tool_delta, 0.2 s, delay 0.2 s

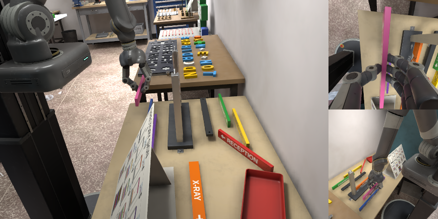R -150 447 1043, 11 99 -1, 99 -11 -4, 6, tips 0 -15 174, 30 14 177, 0 14 177, -30 14 177. Base. Camera 623, -5 48 88, 100 9 0

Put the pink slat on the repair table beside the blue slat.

R527440589500501500494t500525487i500485494m500485494r500485494 B500500500
